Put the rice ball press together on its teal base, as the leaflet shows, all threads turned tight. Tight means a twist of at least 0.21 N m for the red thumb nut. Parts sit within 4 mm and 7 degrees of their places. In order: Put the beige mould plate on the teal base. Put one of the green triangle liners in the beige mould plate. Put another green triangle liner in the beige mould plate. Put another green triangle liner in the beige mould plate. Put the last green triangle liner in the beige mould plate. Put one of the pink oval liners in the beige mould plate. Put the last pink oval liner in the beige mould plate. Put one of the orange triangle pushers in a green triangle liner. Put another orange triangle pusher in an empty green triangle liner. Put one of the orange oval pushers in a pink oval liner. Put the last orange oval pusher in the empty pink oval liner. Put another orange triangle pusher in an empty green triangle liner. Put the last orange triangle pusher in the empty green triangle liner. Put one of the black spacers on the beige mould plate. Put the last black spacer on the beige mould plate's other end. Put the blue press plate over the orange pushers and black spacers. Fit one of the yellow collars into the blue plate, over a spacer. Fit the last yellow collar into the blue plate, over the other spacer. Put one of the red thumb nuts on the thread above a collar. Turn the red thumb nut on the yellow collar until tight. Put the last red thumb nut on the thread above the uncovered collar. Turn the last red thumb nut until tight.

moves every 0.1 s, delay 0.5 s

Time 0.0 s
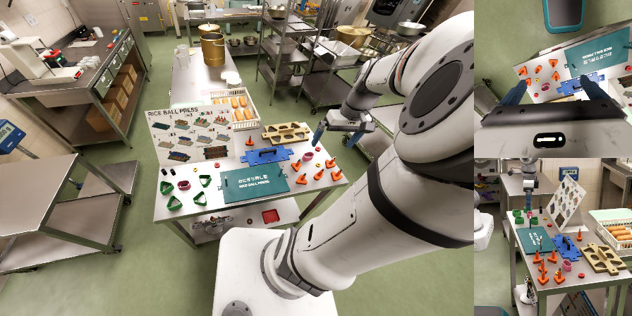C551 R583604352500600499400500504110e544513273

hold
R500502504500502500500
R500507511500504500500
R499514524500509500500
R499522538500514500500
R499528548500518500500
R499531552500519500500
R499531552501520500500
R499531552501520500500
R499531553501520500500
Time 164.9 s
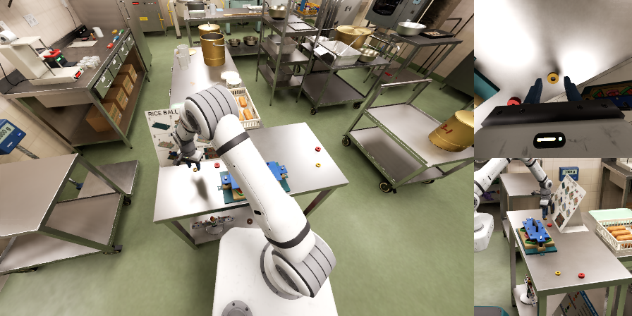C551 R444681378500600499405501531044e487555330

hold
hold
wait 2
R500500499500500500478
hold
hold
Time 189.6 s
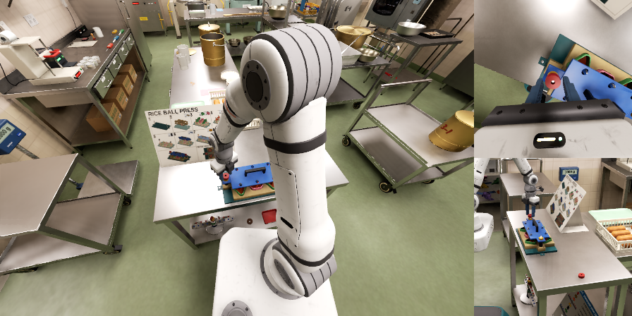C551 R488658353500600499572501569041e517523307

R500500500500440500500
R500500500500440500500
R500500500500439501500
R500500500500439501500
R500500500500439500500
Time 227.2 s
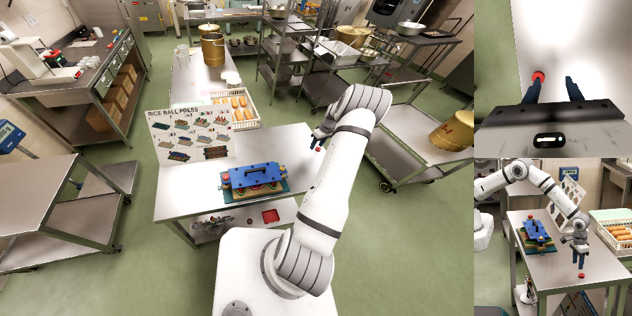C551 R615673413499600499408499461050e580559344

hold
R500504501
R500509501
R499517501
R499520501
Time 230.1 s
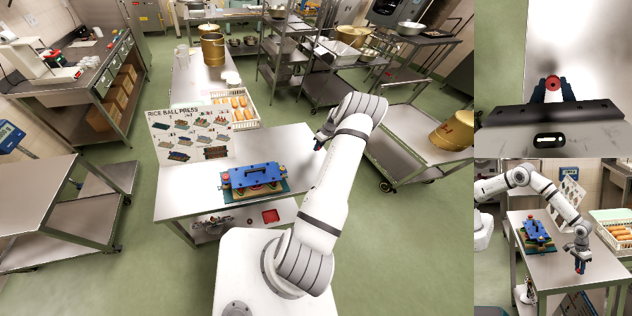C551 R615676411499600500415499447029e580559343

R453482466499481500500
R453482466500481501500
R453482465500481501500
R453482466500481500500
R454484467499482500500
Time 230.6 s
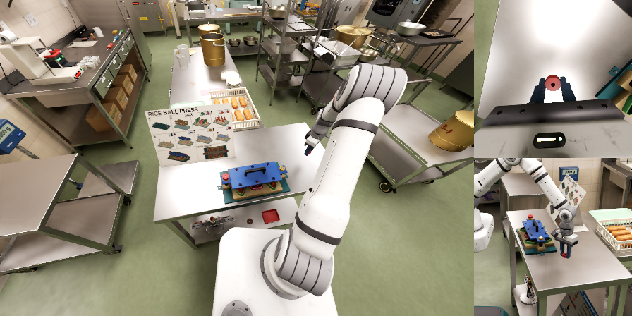C551 R592666394500600500436500423029e566539332

R457487469499483500500
R466492475499487501500
R477495483500491501500
R489498493500495501500
hold
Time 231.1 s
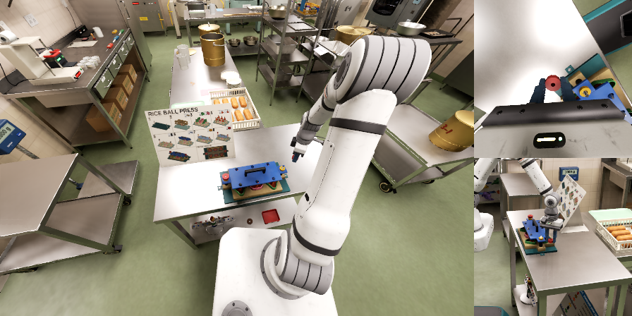C551 R569657377500600500465500406029e553526317

R500500500
hold
hold
R501503500
R501507500
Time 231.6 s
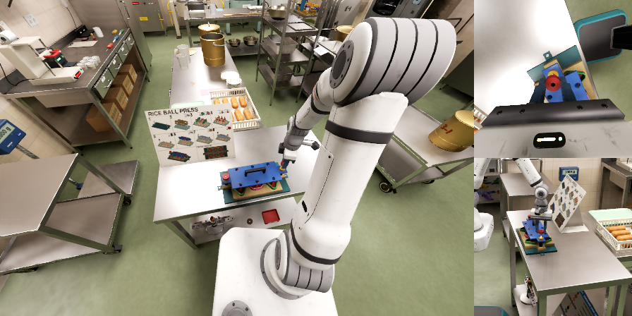C551 R556654368500600500482500402029e548522311

R501511500
R500512500
R500510500
R500508500
hold
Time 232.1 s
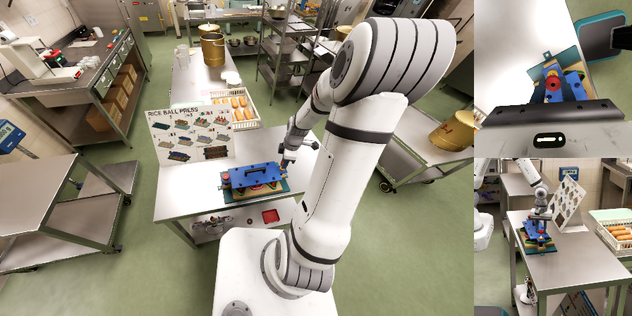C551 R556655368499600500482499402029e548523311

hold
R500503499500523500500
R500503499500545500500
R500503499500558500500
R500503499500560500500
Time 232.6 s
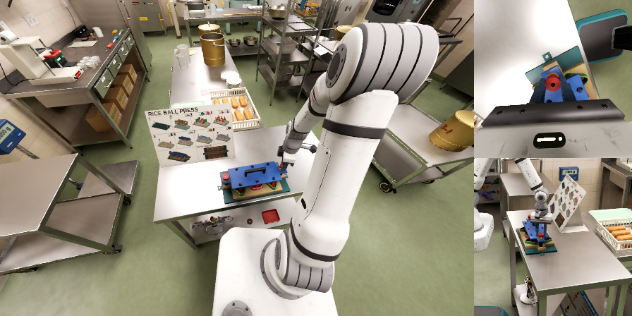C551 R556659368499600499482499402029e549524315

R500502500500560500500
R500502500500560500500
R500502500500560500500
R500502500500560500500
R500502500500560500500
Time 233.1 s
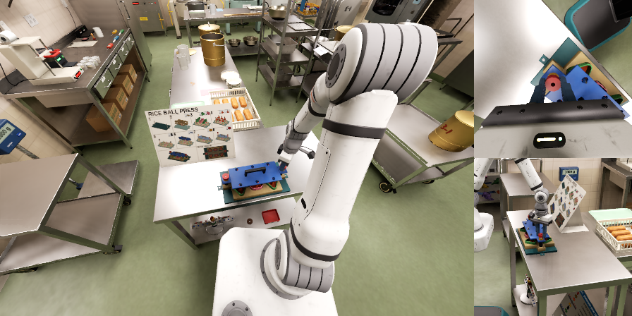C551 R557659368500600500431500428029e549524315

R500502500500560500500
R500502500500560501500
R500502500500560501500
R500502500500560500500
R500502499500560500500
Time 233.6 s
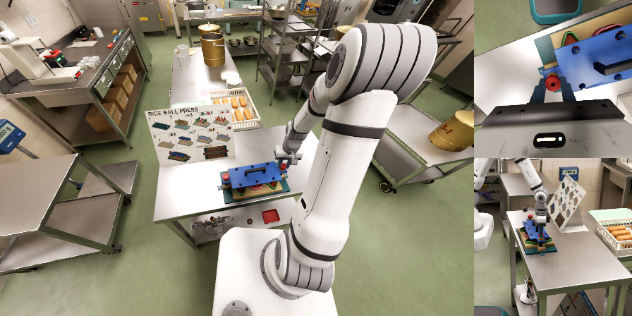C551 R556659368500600500402500522029e549524315

R500502499500560501500
R500502499500560501500
R500502499500560500500
R500502499500560500500
R500502499500560500500
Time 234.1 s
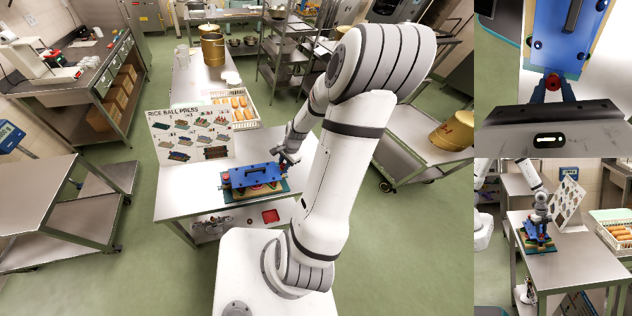C551 R556660368500600499467501594029e548524315

R500502499500560500500
R500502499500560500500
R500502499500557500500
R500502499500538500500
hold
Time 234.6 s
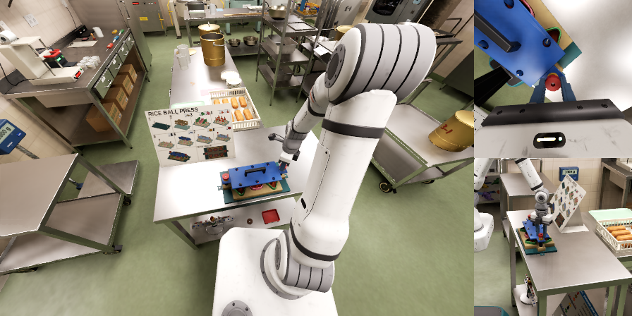C551 R556660368500600499563501577029e549524315

hold
R500502499500501500500
hold
hold
R500502499500500500512
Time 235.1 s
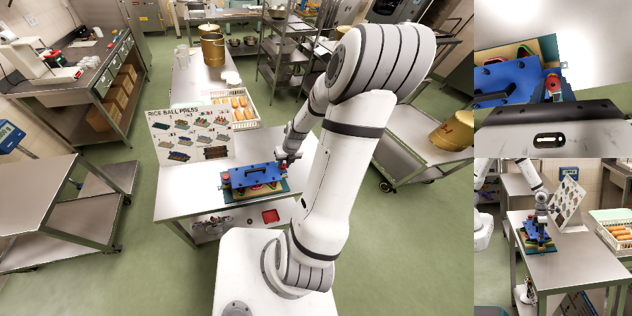C551 R556660368500600499600500507029e549524315

hold
hold
hold
R500499500500488500500
R500499500500466500500
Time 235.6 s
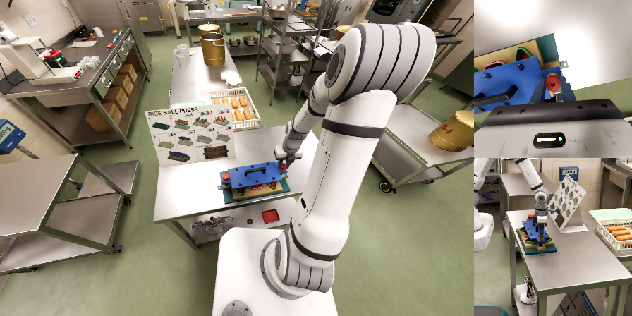C551 R556660368500600499600500504029e549524315

R500499500500448500500
R500500500500441500500
R500500500500440500500
R500500500500440500500
R500500500500440500500
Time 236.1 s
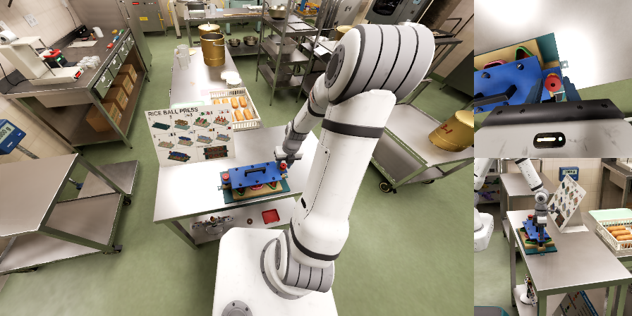C551 R556660368500600499599500514041e549525315

R500500500500440500500
R500500500500440500500
R500500500500440500500
R500500499500441500500
R500500499500441500500
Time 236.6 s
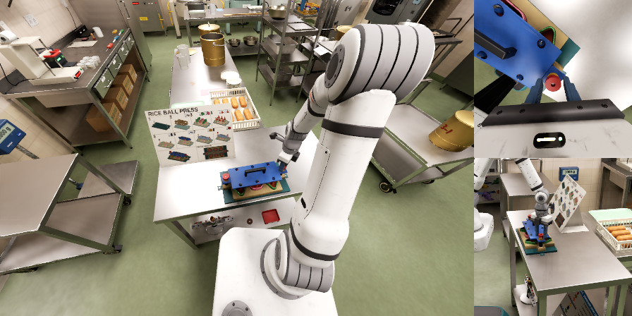C551 R556660368500600499550501587041e549525315

R500500500500440500500
R500500500500440500500
R500500500500440500500
R500500500500440500500
R500499500500440500500
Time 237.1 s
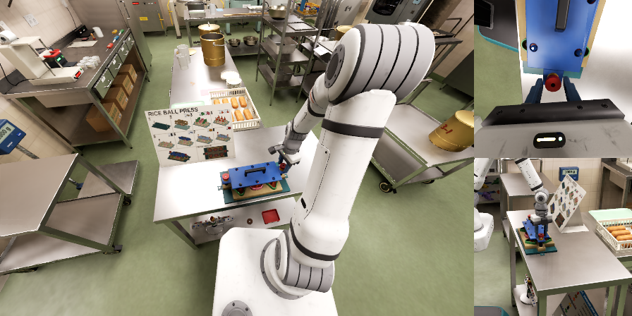C551 R556660367500600500443500582041e549524315

R500499500500440499500
R500500500500440499500
R500500500500440500500
R500500500500441500500
R501500500500441500500
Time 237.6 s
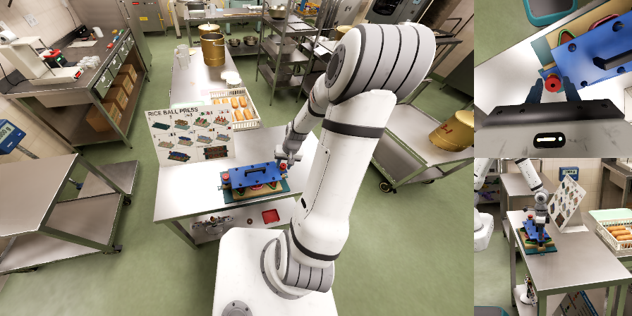C551 R556660368499600500400499493041e549524315

R500500499500440499500
R500500500500440500500
R500500500500440500500
R500500500500440500500
R500500500500452500500
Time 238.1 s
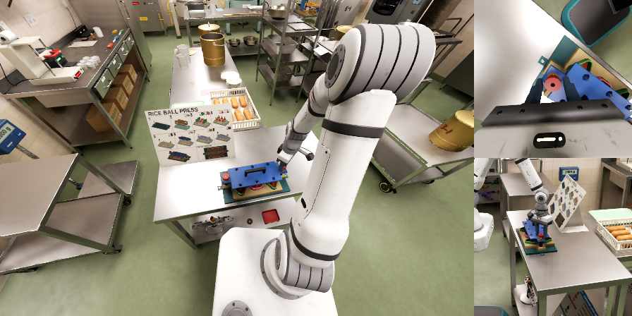C551 R556660368500600500454499411041e549525315

R500499500500474500500
hold
hold
hold
R500500500500501500460
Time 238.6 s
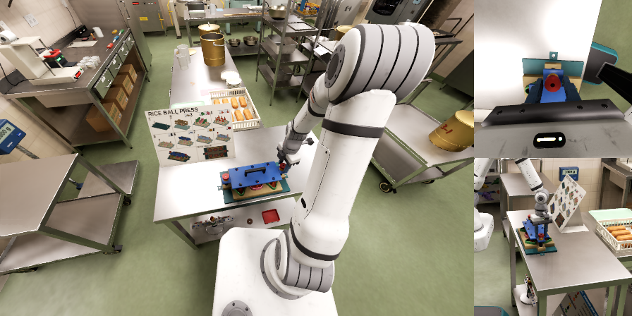C551 R556660368500600499553500415041e549525315

hold
R500500500500500500500
hold
R500500499
hold
R500500499500512500500
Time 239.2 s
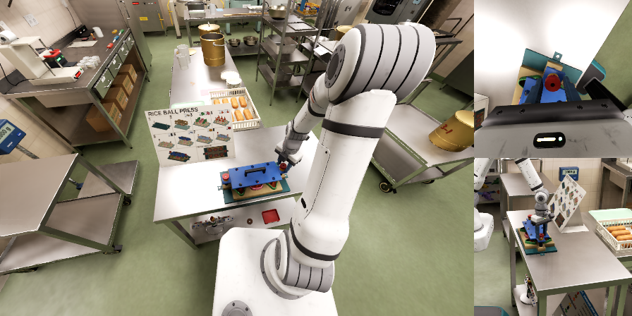C551 R556660368500600499563500422037e549525315

R500500499500534500500
R500500499500552500500
R500500499500559500500
R500500499500560500500
R500500499500560500500
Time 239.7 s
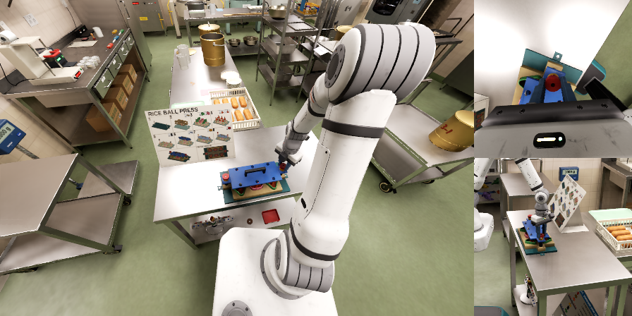C551 R556660368500600499559500420030e549524315

R500500499500560500500
R500500499500560500500
R500500499500560500500
R500500499500560500500
R500500499500560500500
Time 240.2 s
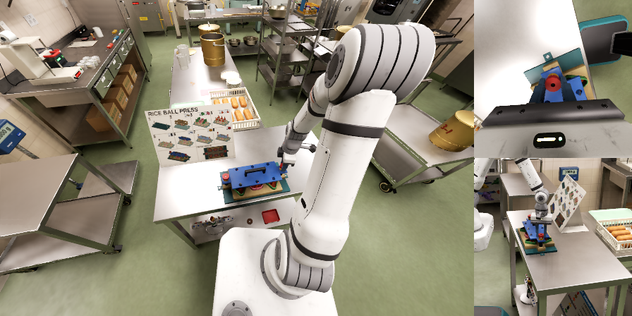C551 R556660368500600499468499405030e549524315

R500500499500560500500
R500500499500559500500
R500500499500559500500
R500500499500560500500
R500500499500560500500
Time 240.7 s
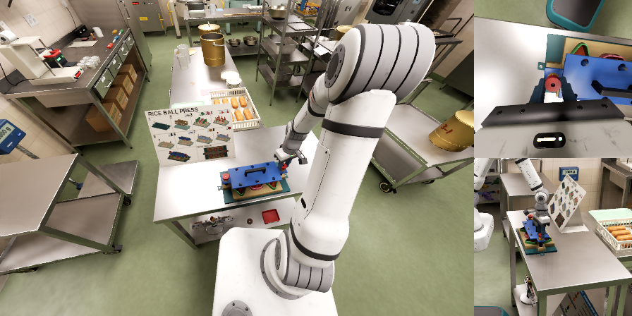C551 R556660368500600499402500479030e549524315

R500500499500560500500
R500499499500560500500
R500499499500560500500
R500499499500560500500
R500499499500560500500
